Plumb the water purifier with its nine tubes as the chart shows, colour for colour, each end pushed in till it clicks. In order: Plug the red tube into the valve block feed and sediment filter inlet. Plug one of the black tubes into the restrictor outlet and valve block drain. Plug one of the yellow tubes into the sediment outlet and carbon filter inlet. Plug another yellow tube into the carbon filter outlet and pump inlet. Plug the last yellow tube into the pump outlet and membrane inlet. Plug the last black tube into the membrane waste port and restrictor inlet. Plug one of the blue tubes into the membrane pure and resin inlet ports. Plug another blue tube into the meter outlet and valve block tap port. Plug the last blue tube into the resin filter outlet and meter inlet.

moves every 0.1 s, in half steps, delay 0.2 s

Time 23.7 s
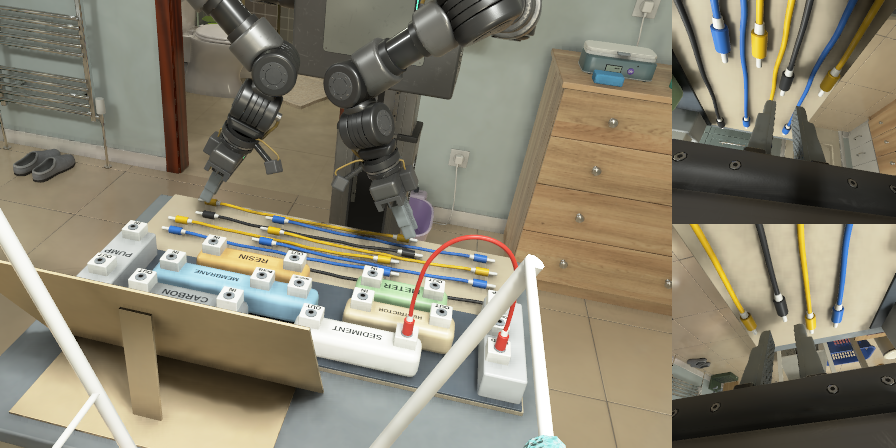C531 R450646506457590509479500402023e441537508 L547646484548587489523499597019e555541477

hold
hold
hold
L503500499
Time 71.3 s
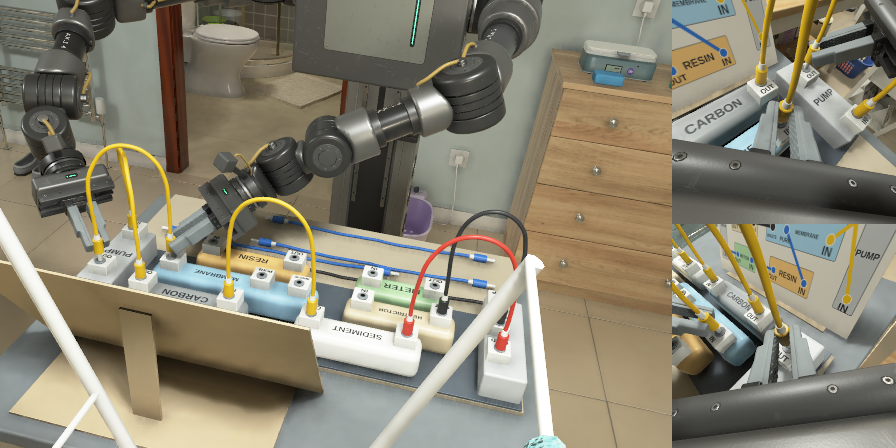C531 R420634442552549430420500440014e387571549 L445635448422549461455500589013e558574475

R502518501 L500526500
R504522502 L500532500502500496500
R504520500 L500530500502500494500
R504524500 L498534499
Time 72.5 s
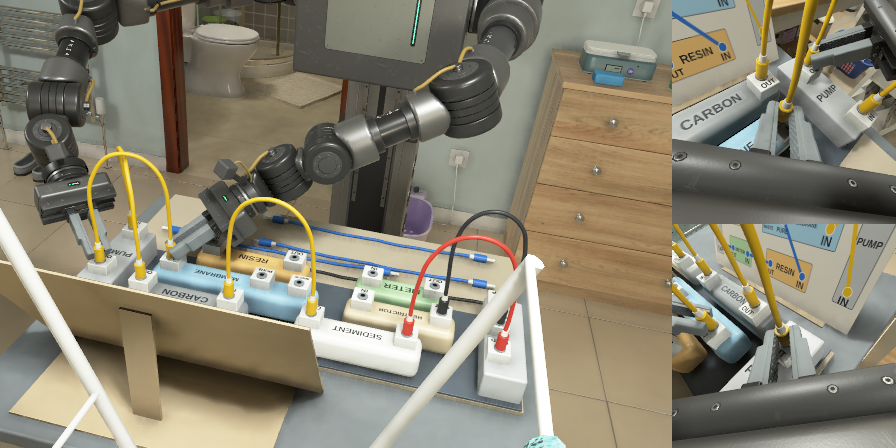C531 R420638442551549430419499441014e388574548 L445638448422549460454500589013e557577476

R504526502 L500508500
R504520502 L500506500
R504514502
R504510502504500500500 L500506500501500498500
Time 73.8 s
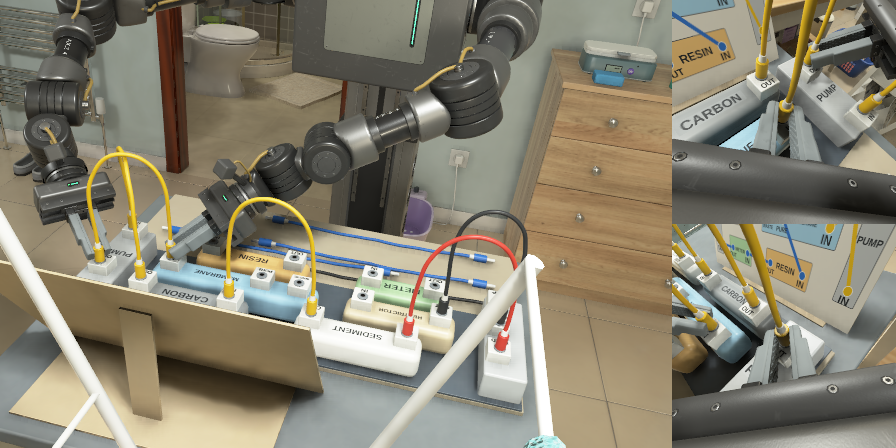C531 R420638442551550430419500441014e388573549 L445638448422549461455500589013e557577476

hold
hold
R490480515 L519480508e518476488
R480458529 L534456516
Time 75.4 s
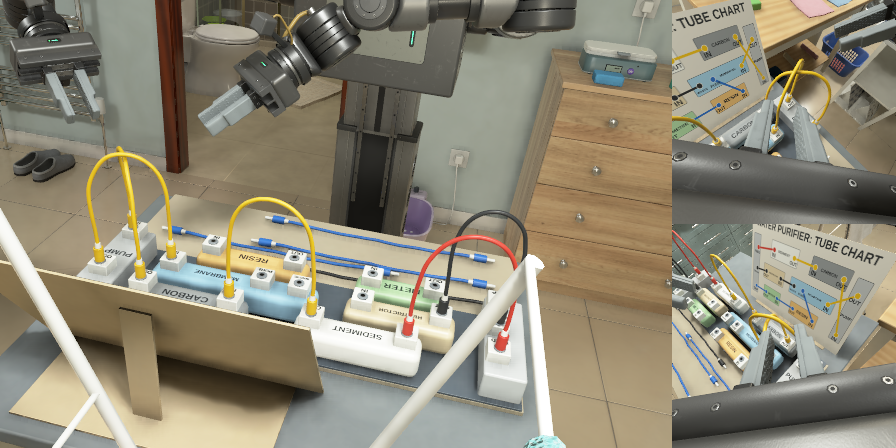C531 R419584451552555435422500438024e382543562 L462584452425555465458500591023e574536471

R565494516521488517500 L613494494511512474500
R567500516520488519500 L613502494511514472500e573464510
R567504516518488520500 L614506495511514472500e568464514
R567502516518488520500 L614504496509514471500
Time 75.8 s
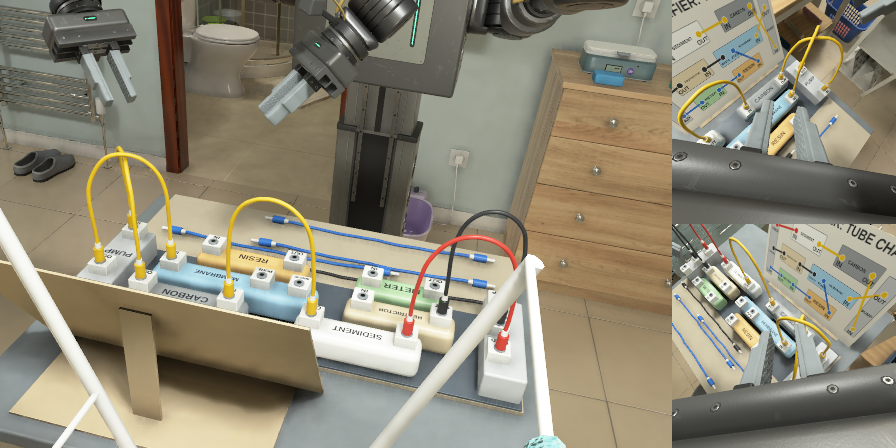C531 R432580454549569447427500432024e387532556 L484580451433570475465500594023e591526472

R566504518518490520500 L616504497508514471500
R566504518518490520500 L616504495508514471500
R566504518517488522500e559452455 L617506493508512471500
R567504516517488522500e566452454 L614508495508514471500
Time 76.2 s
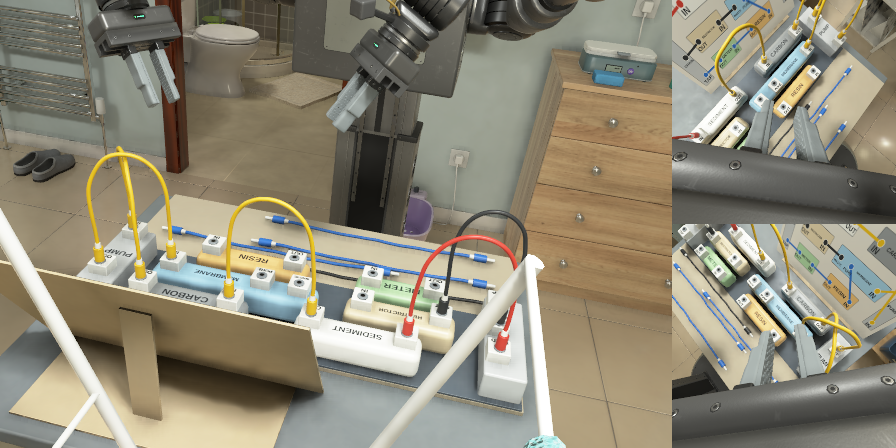C531 R446581458541582460433498426024e395523547 L509580450447583486475500597023e604519476

R565512516516488524500e571458453 L616516495506514468500
R562524518518486525500 L614526495505514465500
R560538518517484526500 L607540496505516465500
R554554515517486528500 L598556497506516464500
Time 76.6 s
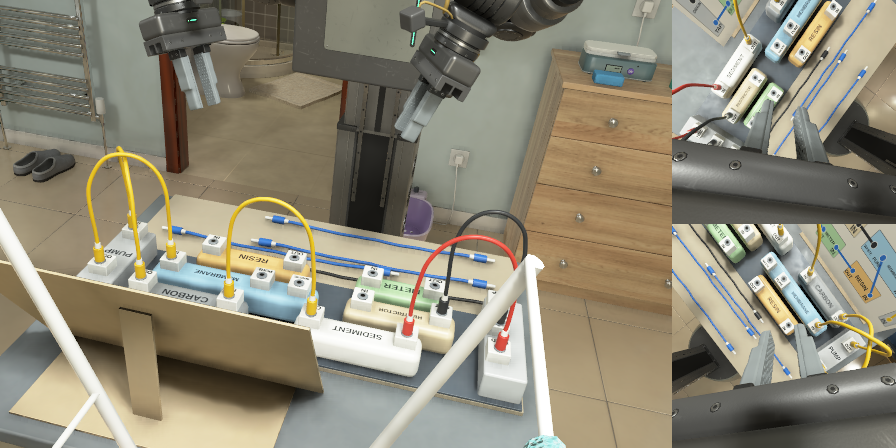C531 R460583462529592474440497420024e409514537 L533582449465593494484500599023e614514480

R546572514517486528500 L588572497504516463500
R538580513515486528500 L577584497502516464500
R530588512514486529500 L567592499500516463500e464516483
R527594513512484529500 L560596501500516463500
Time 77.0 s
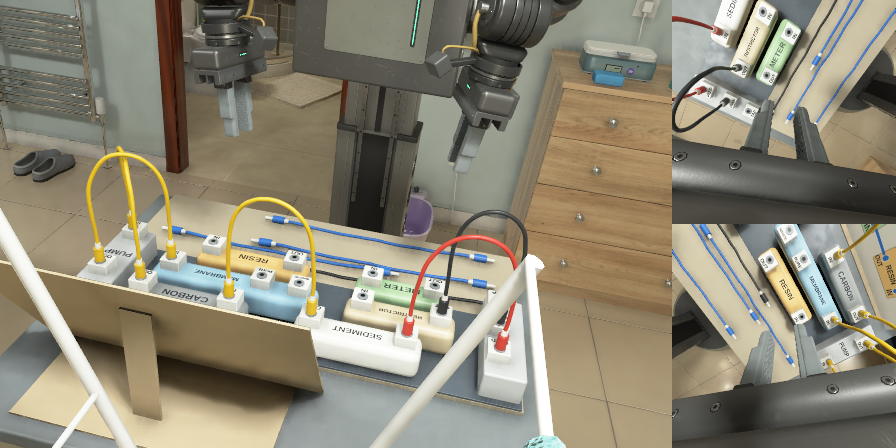C531 R471595465511599489450496414024e426511525 L553595448489599500496500600023e614513480

R527596513512484529500 L558596500499516465500
R527596513511486531500 L558596500496516466500
R528594511510486530500 L556596499496514466500
R528594511508486529500 L556596501496514466500
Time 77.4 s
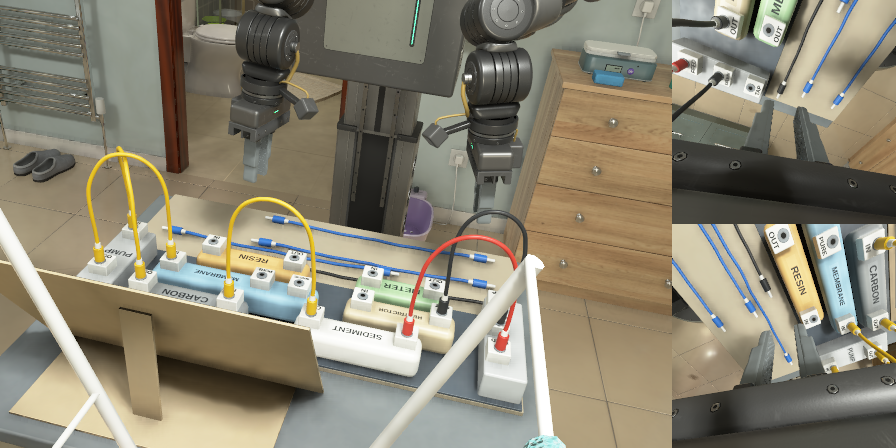C531 R477616468491600498461495408024e444518513 L566615448515599499507500600023e606519476

R524594510508486529500e596580466 L549594501494514467500
R520594510508486529500e597588473 L542594502493516469500
R510578506505488524500e580572485 L526578500493512474500
R507558505503490519500e557556493 L511556500495508481500
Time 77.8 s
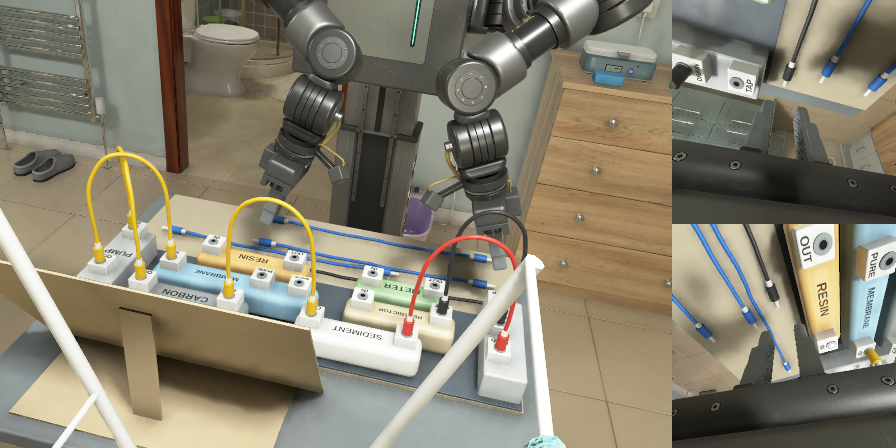C531 R483636470469595503472494404024e465533504 L578636448538592493518500598023e596531471

R501528503e529530497 L502528501497504490500
R499508502 L498508504499502497500
hold
L500498500
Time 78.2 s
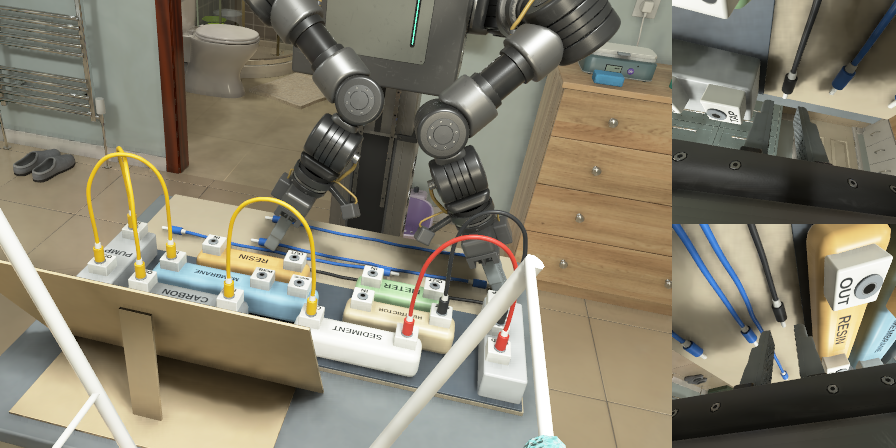C531 R484647471459591503478493403024e478545502 L580646448548587489523499597023e586542468

R500502500499500502500 L501502498
R498518499501500503500 L502518501499500497500
R497534501500500504500 L503534503
R497538501500502504500e508542497 L502540501499500497500
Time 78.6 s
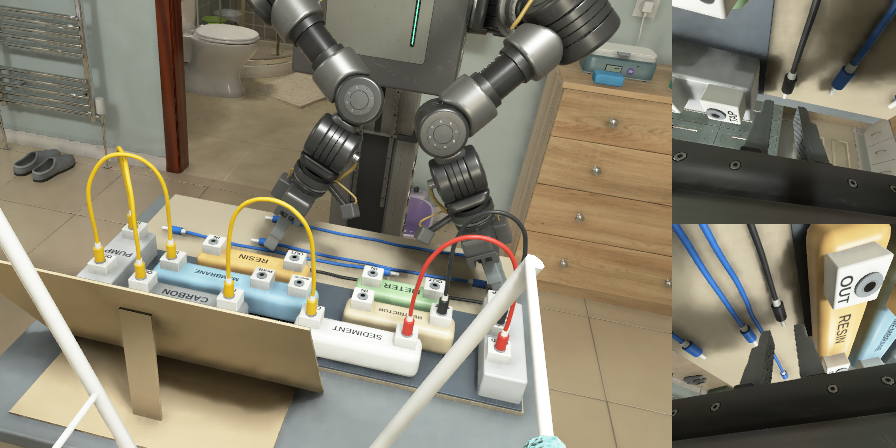C531 R484647471458591503478493403024e478545502 L580647448548587488523500597023e586542468

R499534502e498542495 L500534500
R500528500e497532497 L499526502
R498520499 L500518500
L501512503
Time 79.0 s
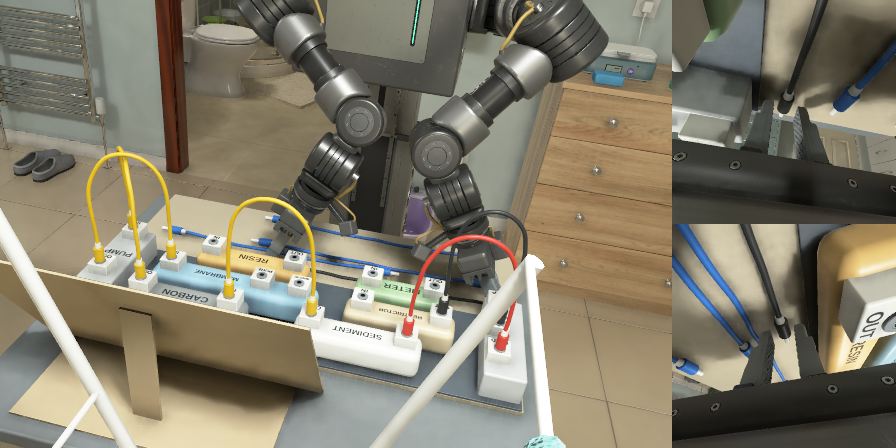C531 R483654471456590504477493403024e480553502 L581654448550586488523500597023e583548468

R500500500
hold
R499500502500500500476 L500498500500500500476
hold
R500500500
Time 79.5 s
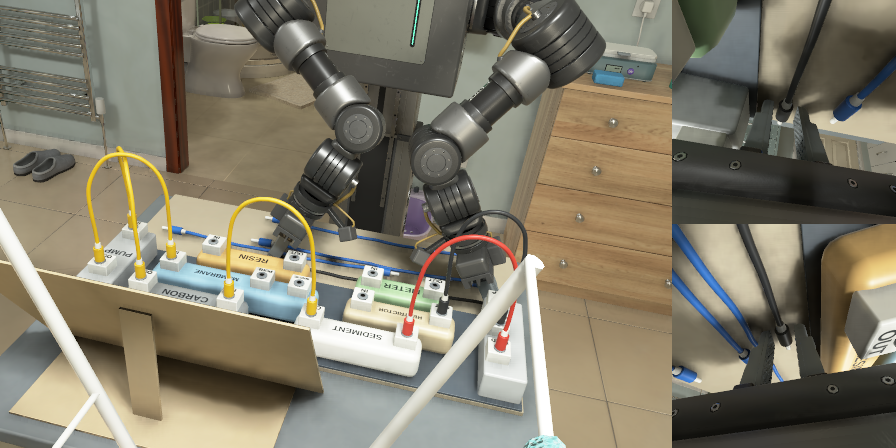C531 R483656471456590503477493403024e480556502 L581657448549586488524500597023e583550468

hold
hold
hold
hold
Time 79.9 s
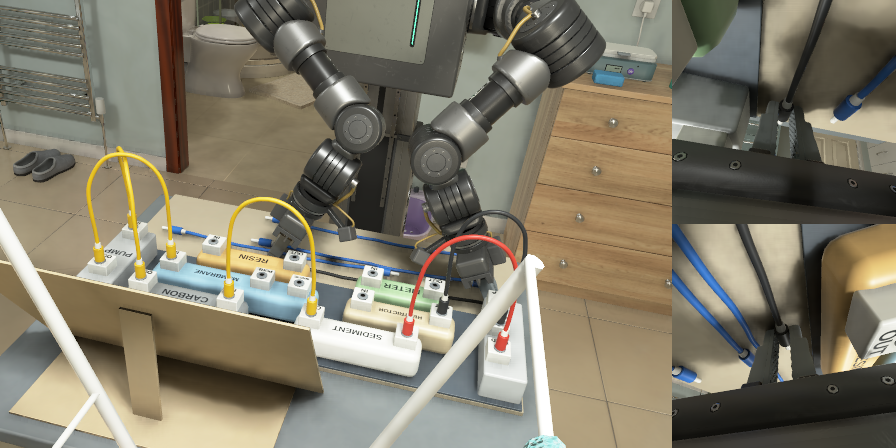C531 R483656471456590504477493403014e480556502 L581656448549586488524500597013e583550468

hold
R504490500497504490500 L495490502501496507500
R509478499497508481500 L490476503504492517500
R514466497493512474500 L485466505506488528500e574468500
R519458497491514468500 L483458506505486535500e592470503
R519454497490514466500 L483456506505484536500e594470508
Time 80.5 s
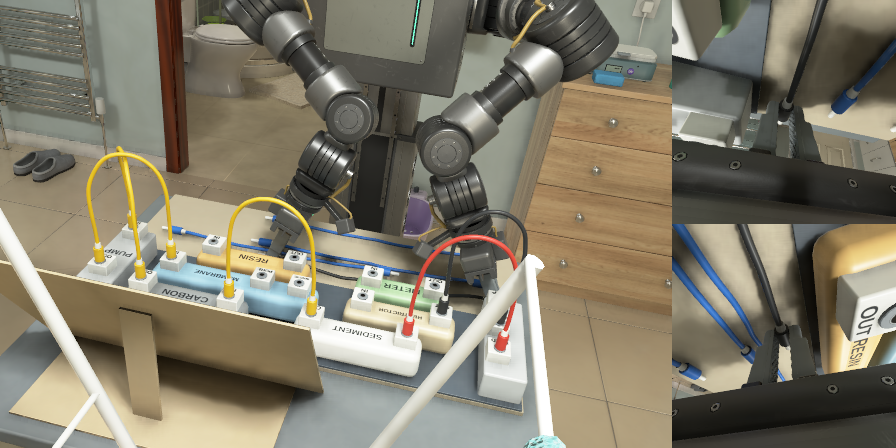C531 R484654471464593503473493404014e475553501 L580653448543590491520500598013e587547467

R519454497488514465500 L483454504505484536500e592470513
R519456497488516465500 L483456504505484536500
R517456496488516465500 L481456505503484536500
R515456495488514467500 L479458504501486535500
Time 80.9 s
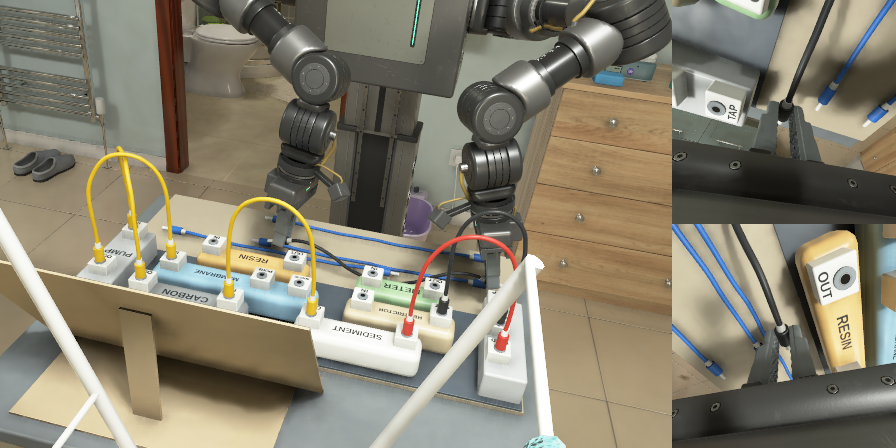C531 R488644470488599498461493408014e457544503 L576644449518598498508501600013e606541469

R513458494485514468500 L472458504501486535500
R512460492483514467500 L460460503500484537500
R508464490483514467500 L446462504500484537500
R505468489482514469500 L431466506498484536500
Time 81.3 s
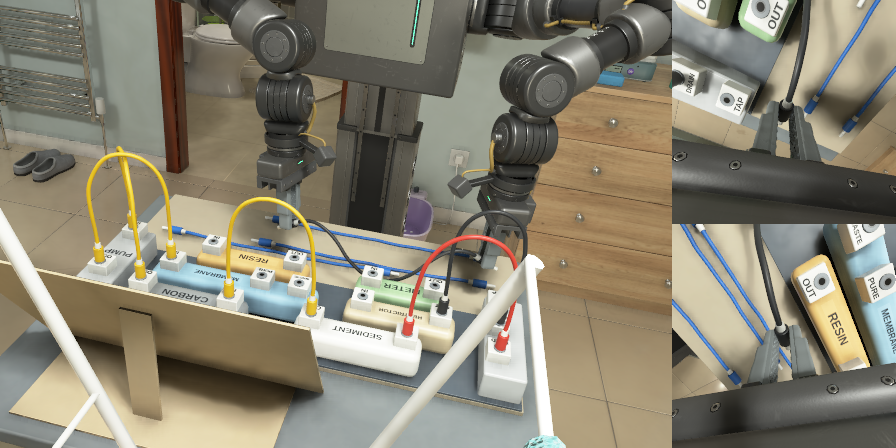C531 R492635469511599488450495414014e439541507 L571635450493600499497501600013e623538474

R500470485482514469500 L416470505496484537500
R497472481482514471500 L403474504494486536500
R494476478480514470500 L392476501494486536500e492520493
R492480473478514469500 L392478495492484536500
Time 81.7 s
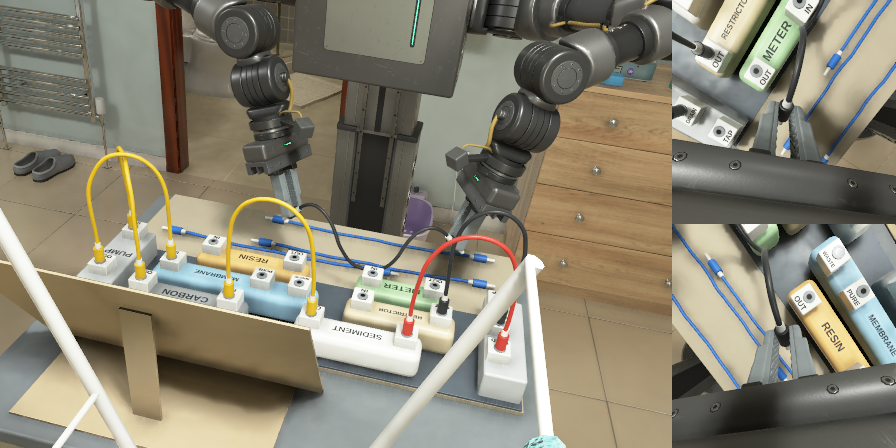C531 R492628466531591473440496420014e423543514 L555628451467594495485500599013e632540476

R492482467477512471500 L399480489492484536500
R492484456476512473500 L413484475490484535500
R495488444476514473500 L431490457489484537500
R494494431476514473500 L451496439488486536500
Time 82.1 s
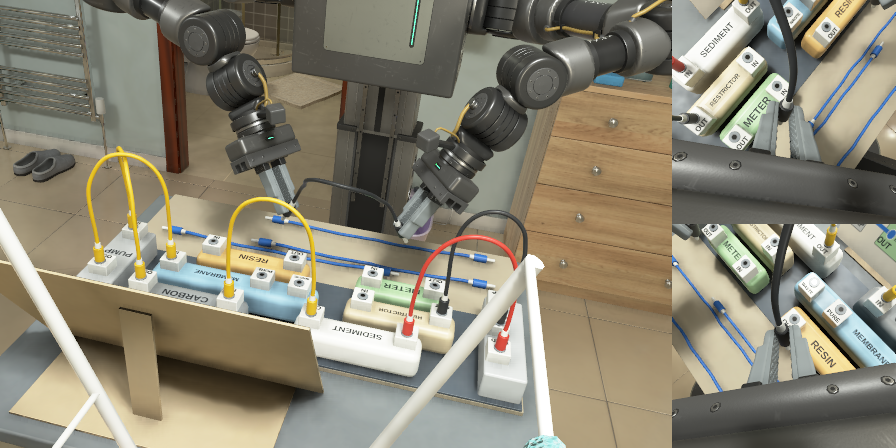C531 R491623459545578456432498427014e410551522 L533623450446583485474500596013e629545474

R497502423476512475500e489560511 L471502428486486533500
R509516424473512476500e506572500 L481516430486484533500
R524528434473514476500e519584495 L487530441486484533500
R532534453477512482500 L495536459487486527500
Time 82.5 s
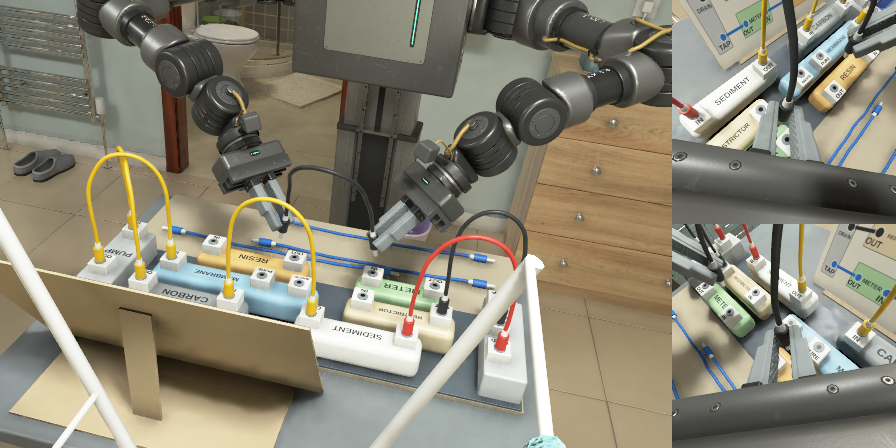C531 R490623444553559439425499434014e406563525 L523622437429565472463500593013e629557473

R533530472484508487500 L501532477488490519500
R524520488490504494500 L501522492
hold
L499500502500500500500
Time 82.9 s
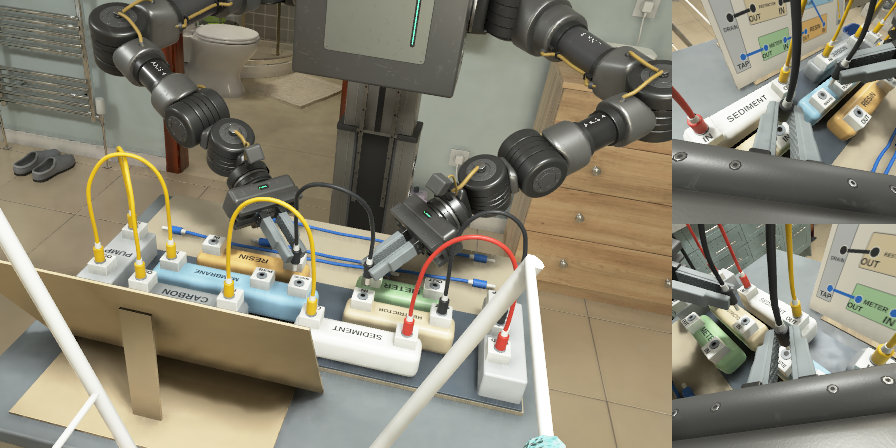C531 R496629435554543428420500440014e410578524 L521629429422549461455500589013e631571475

hold
L500500500
hold
R502502501 L500504500499500502500
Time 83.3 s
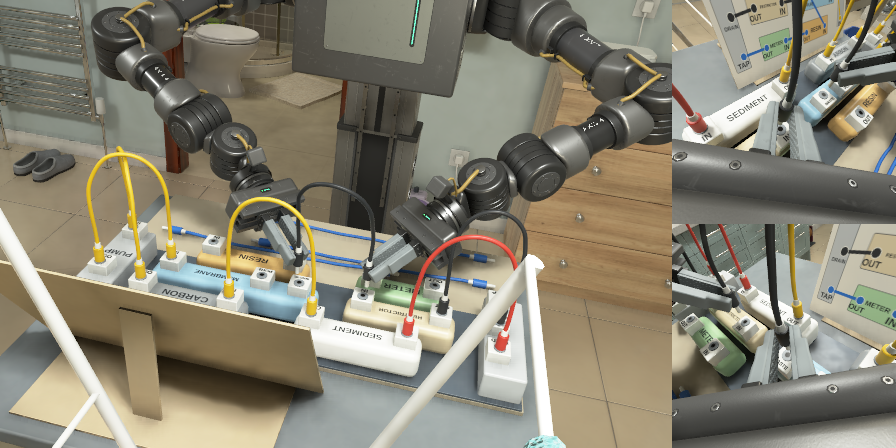C531 R496629435554542427420499440014e411580524 L521629429422549461455500589013e632572475

R504508502501500498500 L497510503
R506514502 L496516505497500503500
R506516500501498498500 L496520505497500503500
R504516502 L498518504
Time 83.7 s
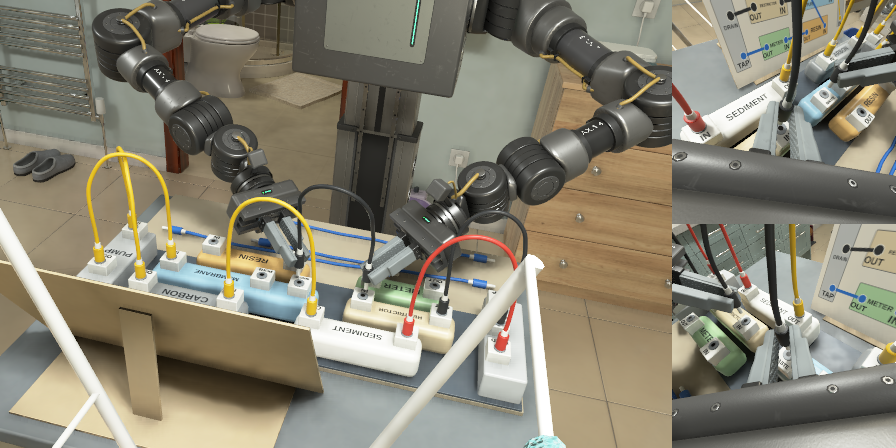C531 R497631435554542427420500440014e412581524 L521631429421548460455500589013e631574475

R502512501 L499512502
R500510500 L499510502
R500510500 L499508502
R499508502 L500508500
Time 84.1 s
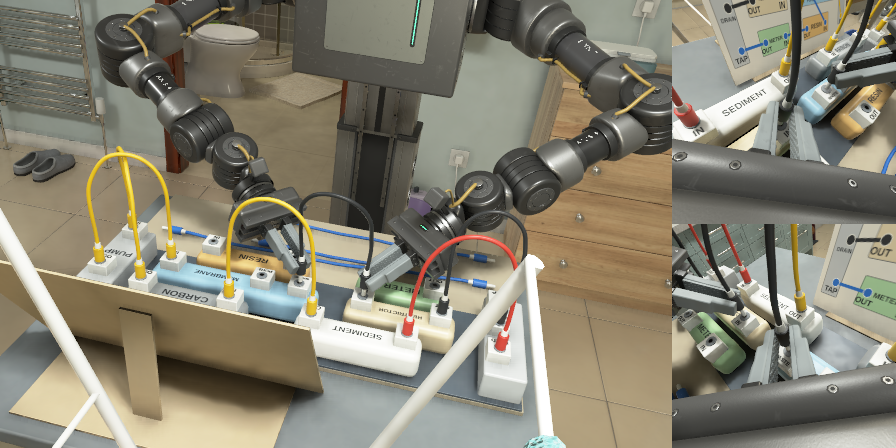C531 R498634435555542428420501440014e413583524 L521634430421546460455500589013e631577476

R499508502
R502508501 L500506500
hold
hold
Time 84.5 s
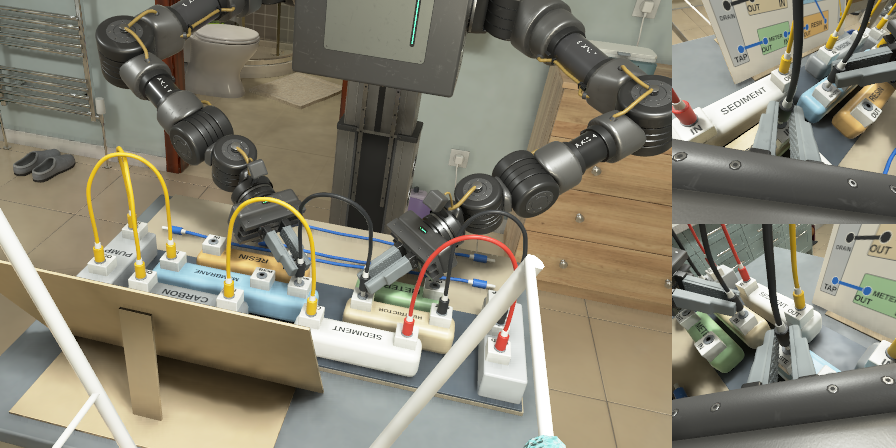C531 R497635435555542428420500440014e413584524 L521635430421546460455501589013e631578476

R502508501 L500516500
R503512499502500501500 L500526500
R503516499 L500530500503500497500e489504495
R503518499 L498530499
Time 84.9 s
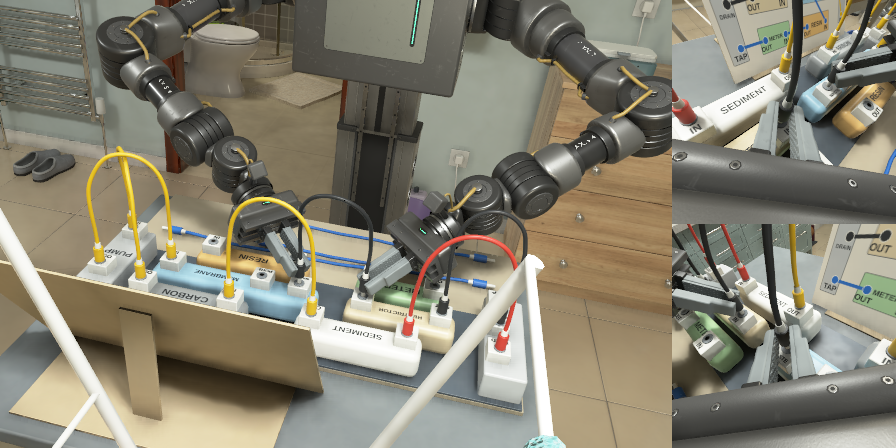C531 R497635435555541427420500440014e413585524 L521636430421546460455501589013e631578476

R503522499 L498534499
R503520499504498502500 L499536497505500493500
R503524499
R503528499506498502500
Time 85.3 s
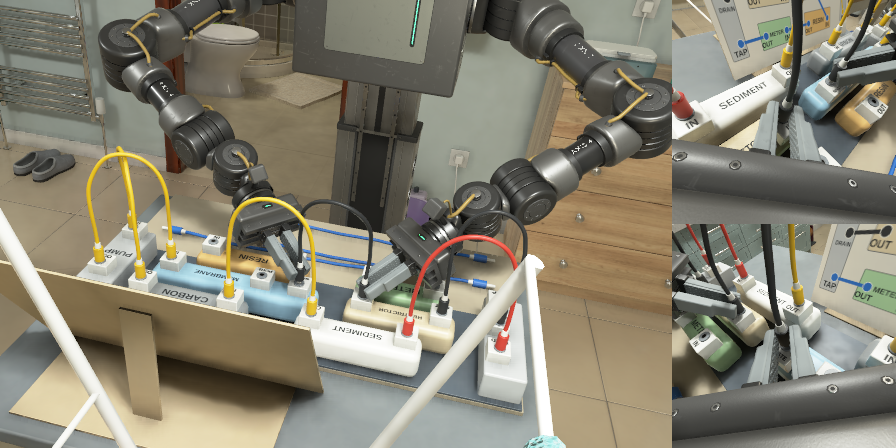C531 R497637435554541427420500440014e413586524 L521638430421545459455500589013e630580476

R503532499
R503534499507498503500 L500526500
L500520500
R503526499 L500514500502502496500
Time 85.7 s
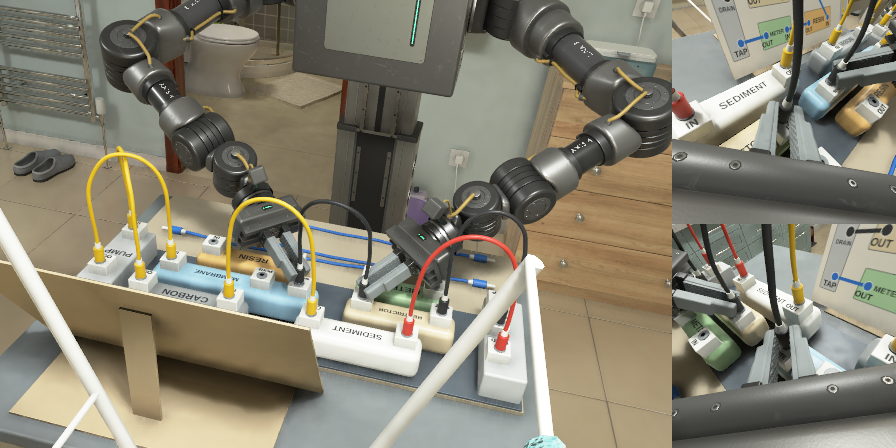C531 R497638435555541427420500440014e414587524 L521638430421546459455500589013e629579476

L500510500
R503524499 L500506500
R503518499506500502500 L500506500503500499500
R502512501
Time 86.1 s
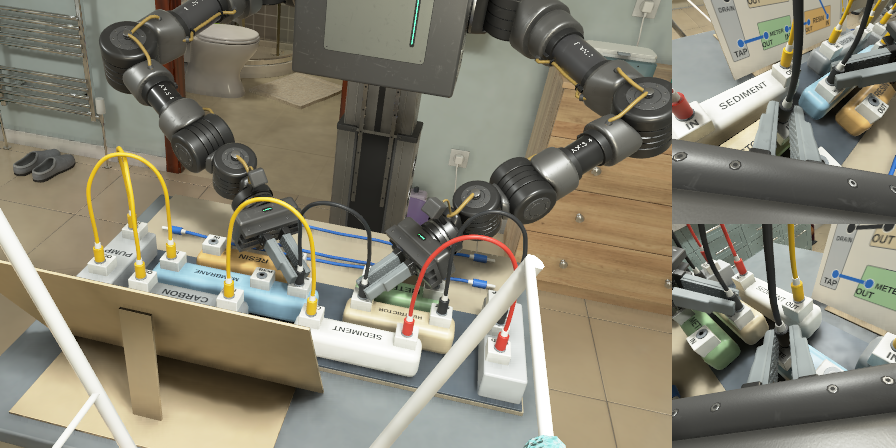C531 R497638435555541427420500440014e414587524 L520638430421546460455501589013e630579476

R502508501504500502500
R502504501
hold
hold
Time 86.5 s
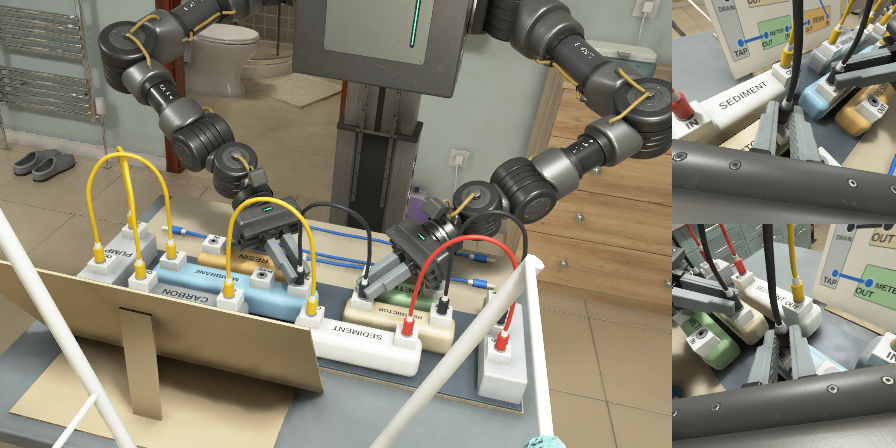C531 R497638435554542427420500440014e414587524 L521638430421546460455500589013e630579476

R503500499500498500500 L500502500
R503498499500498500510 L500500500500500500510
L500498500
hold
hold
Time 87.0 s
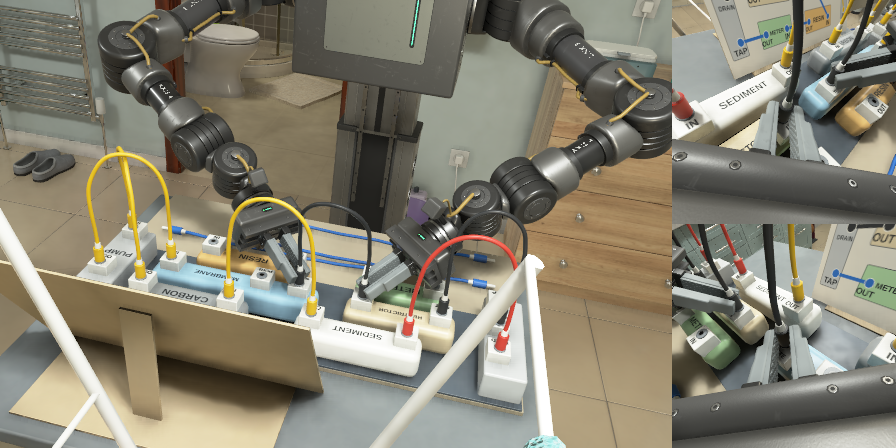C531 R497638435555542428420500440014e414586524 L521638430421546460455500589014e630579476

hold
L500500500
hold
hold
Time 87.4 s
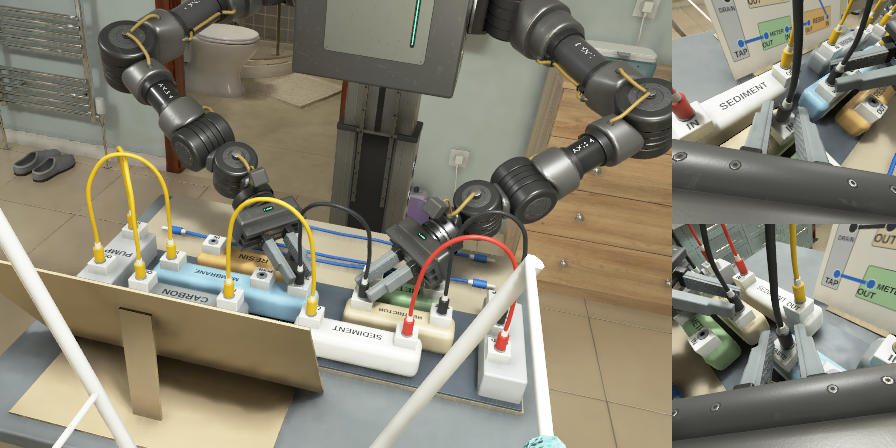C531 R498638435555542428420500439024e414586524 L521638430421546460455500589023e630579476

hold
hold
R499500502
hold
R499500502
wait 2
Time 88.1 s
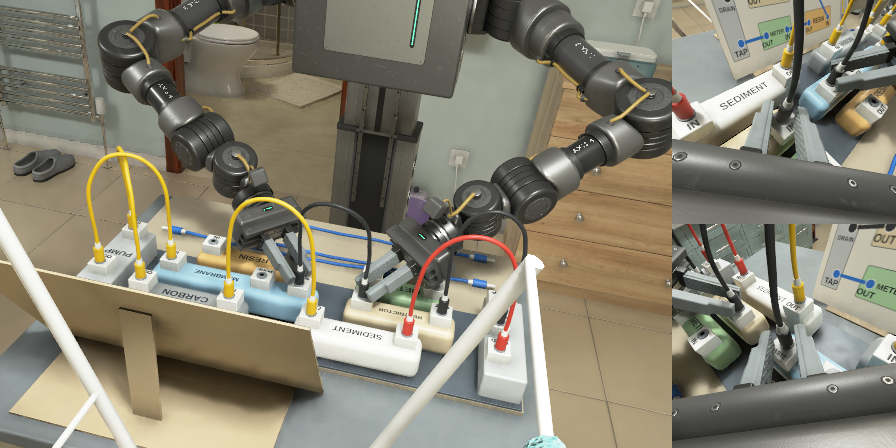C531 R497638435555542428420500439024e414586524 L521638430421546460455500589023e630579476

R487484516502500501500 L517482511502502496497
R472468536505498504500 L534466522503504493495
R454464559513492510500 L538462539506508485500
R442472578521488517500e442420532 L531470556511512479500
R436482584524486521500e448416533 L522482563513514473500
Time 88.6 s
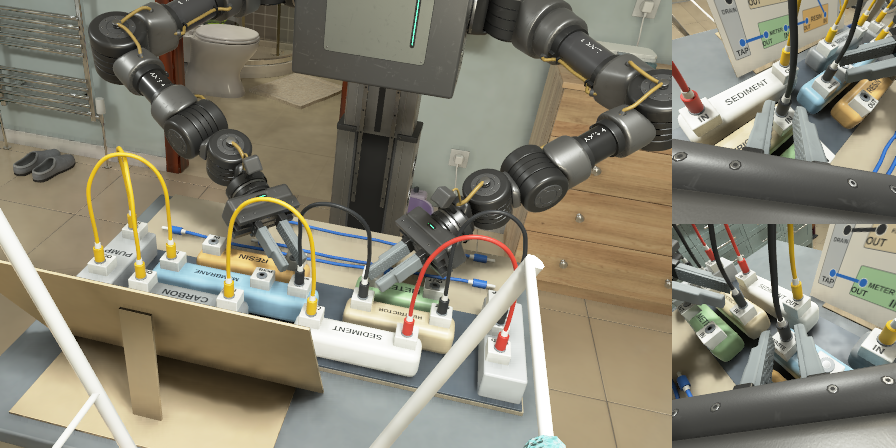C531 R493634440555545430421500438024e409583526 L525634433422550462457500590018e634575477

R436492584526486521500 L515492564513514468500
R435498586529484525500 L512496565514516467500
R435496586528484527500 L512494565512516466500
R435496586525484528500 L514494566512516466500e461436484
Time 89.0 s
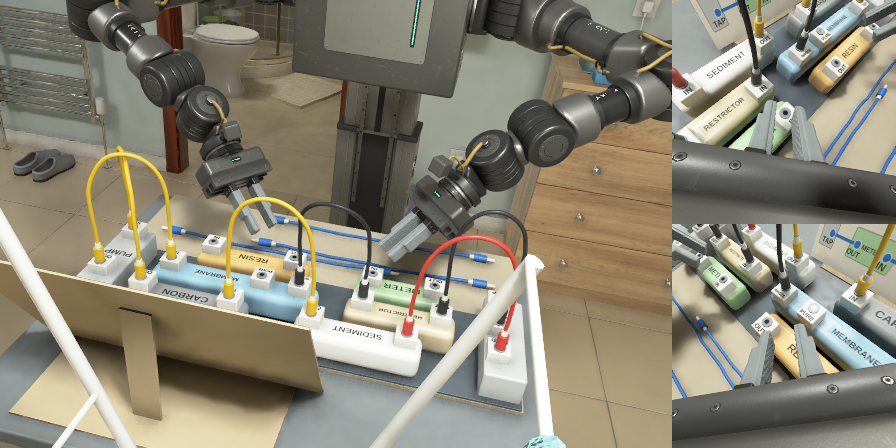C531 R480630458553564444427500431024e398567533 L530630446431567474466500594018e637563477

R434496588525484528500 L513494568511516463500e453434483
R434496588525484528500 L513494568508516464500e440438484
R432496587525484528500 L514496566508514464500
R434496583523486529500 L513496564508514464500
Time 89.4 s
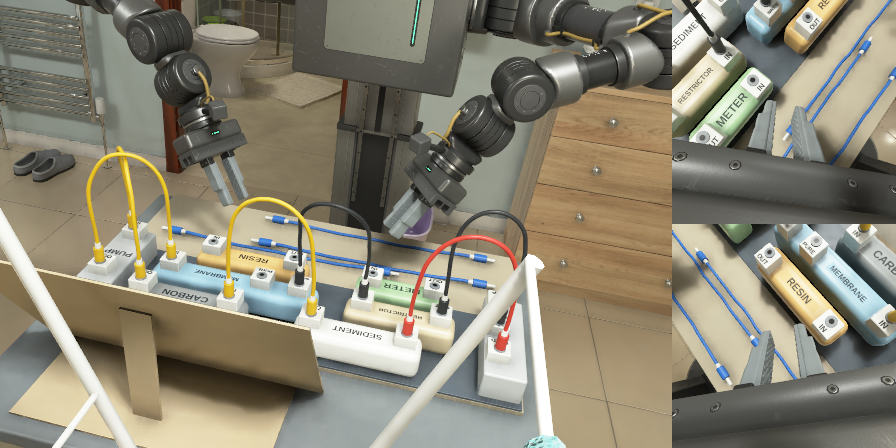C531 R466629476544582463436500423024e392554540 L533629460447584487477500597018e629550474

R437498580522486531500 L511496563506516464500
R441500571522484531500e507452503 L511500554506516464500
R446502558522484531500 L509504542504514463500
R453508541520484532500 L506508528504514465500
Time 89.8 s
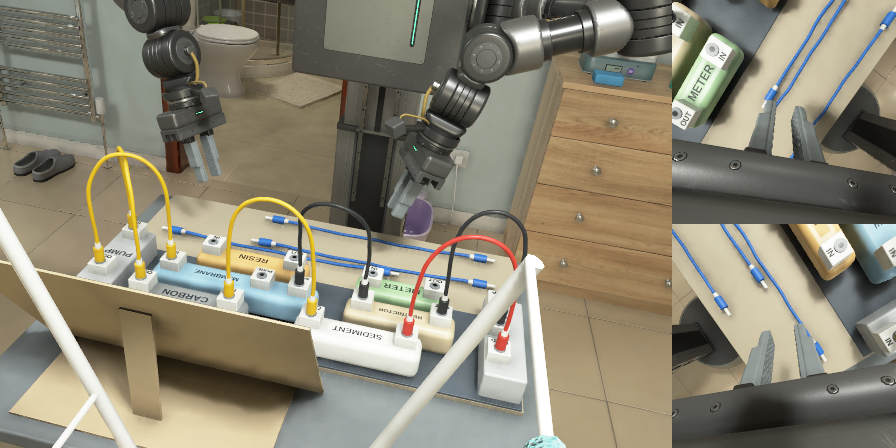C531 R452628494528594481444500417024e389544546 L536628474469595496488501599018e616539471

R459512527519486534500 L503512514502516464500
R467518508519486534500 L500516500502516464500
R476522490517484533500 L497522486501514466500
R482528475517484533500 L494528472498514467500e399500511
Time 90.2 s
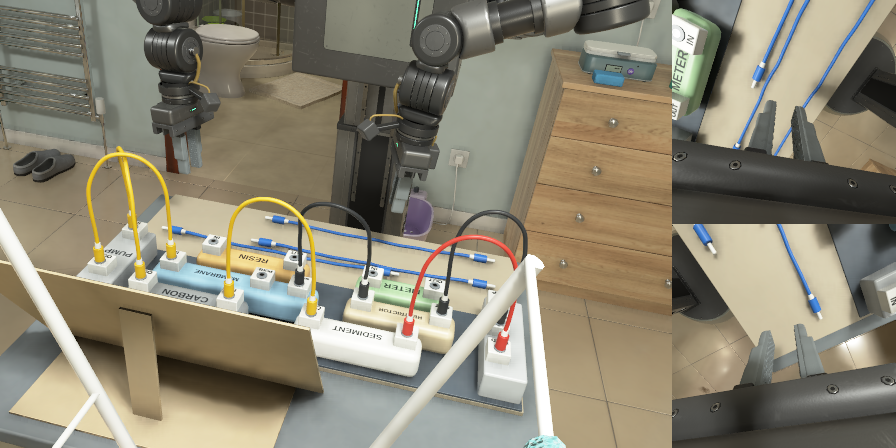C531 R443630502507600496453500412024e394537542 L537630479495600500499500600018e597532470

R487530462514486534500 L492530462496516466500
R491532459514486536500 L491532459497516464500
R492534462512484535500e598514423 L491534464497514464500
R493538474510484534500e603510432 L493538474495514465500
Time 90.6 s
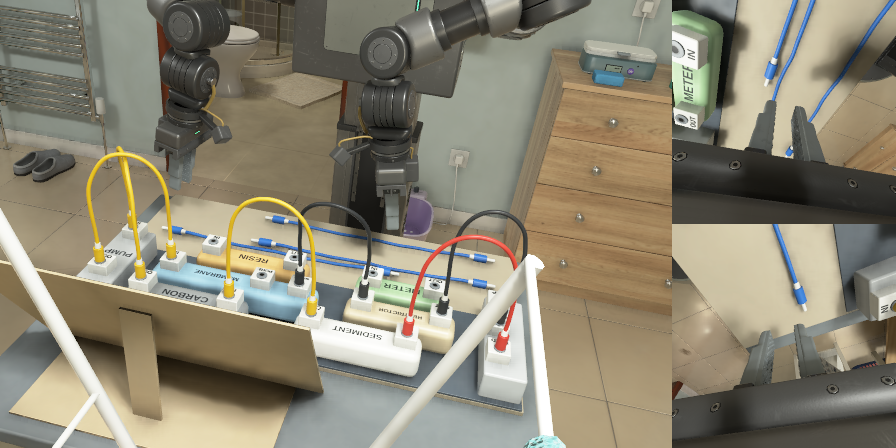C531 R439636496483598507463500407024e408536526 L535635473519598498510500599018e576532472

R498542484508486533500e602518440 L496542483493514469500
R499536493507488526500e583524456 L499536493493512474500
R501526498505490519500e557526471 L501528498495510481500
R500514500502494512500e528520485 L500514500496506490500
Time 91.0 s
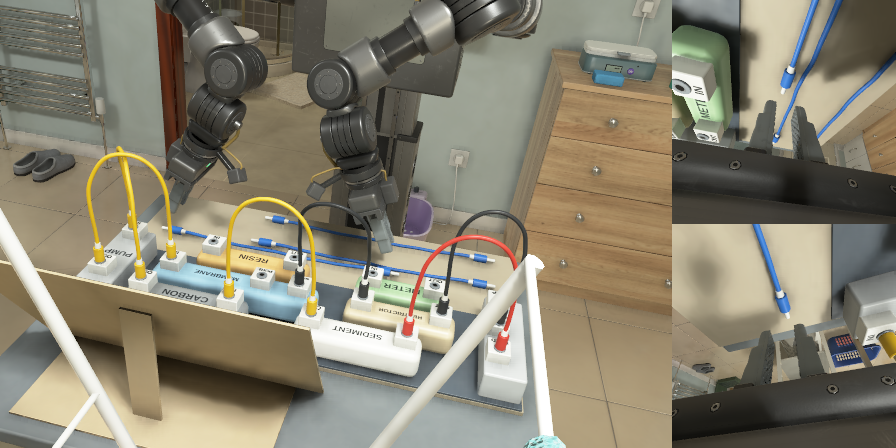C531 R438644491459591511474500404024e429539512 L534644467542590492520499598018e554540478

Re509510495 L499504502
hold
hold
R500516500501500503500 L501518498499500497500
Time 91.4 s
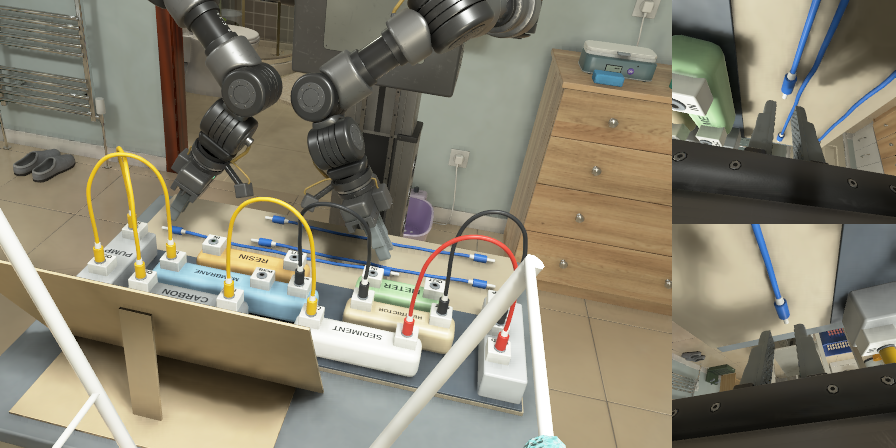C531 R438647491453587511477500403024e437543508 L534646467548587489523500597018e546545481

R498532499 L501534498
R497538497501500503500 L502540501499500497500
R499532497 L500534500
R500524500 L500528500
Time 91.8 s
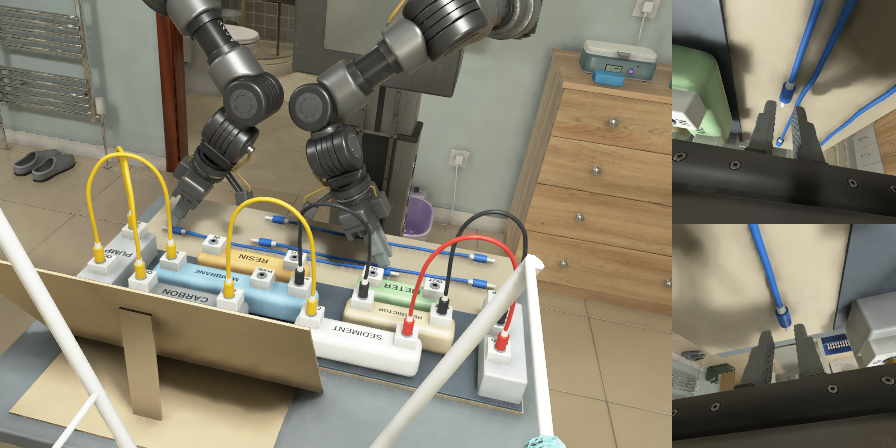C531 R437651491451587512477500403024e438546507 L534651467549586488523500597018e544548481

R501518503 L502518501
hold
R500504500 L500508500
hold
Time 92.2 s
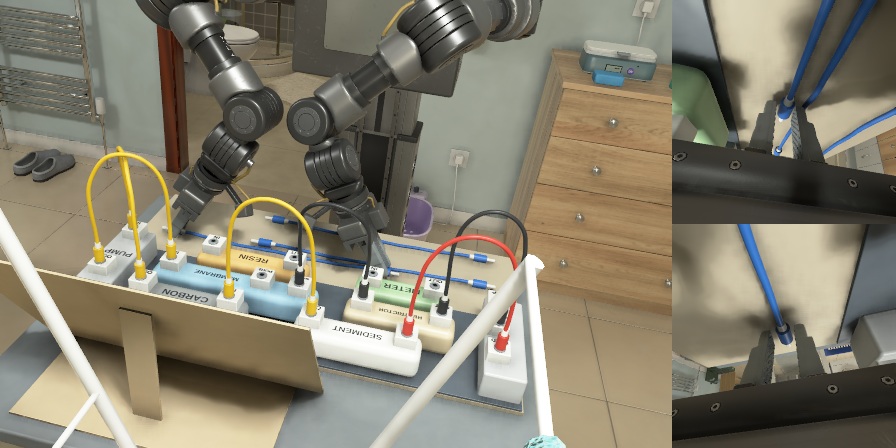C531 R437656491451586512477500403024e439551506 L534655467550586488523500597018e543553482

R501500498500500500476 L502508501500500500481
hold
hold
R500500500
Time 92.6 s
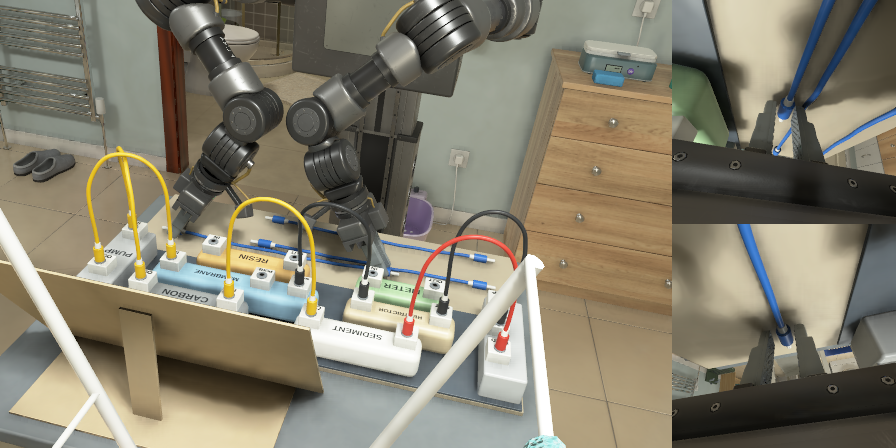C531 R437656490451586511477500403021e439551506 L534655467550586488523500597018e543553482

L501506498
hold
hold
hold
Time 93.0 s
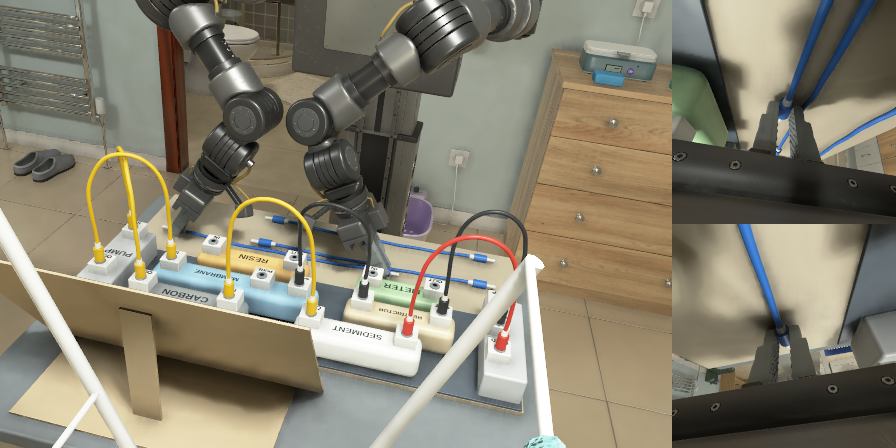C531 R437656491451586511477500403013e439551506 L534656468550586488523500597013e543553482

hold
hold
R502500496
hold
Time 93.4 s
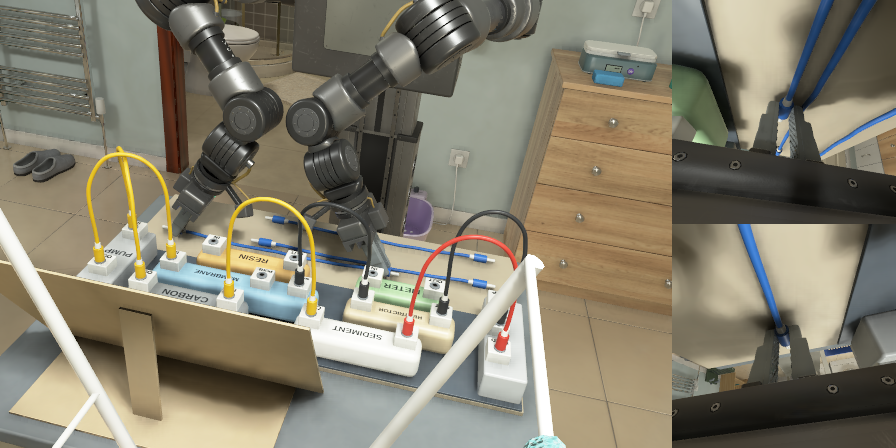C531 R437656491451586511477500403013e439551506 L534656467550586488523500597013e543553482

hold
hold
R505490498499504493500 L496496500503496510500
R510476497496508483500 L491482501505492519500
R515464495493512474500 L486466503506488528500
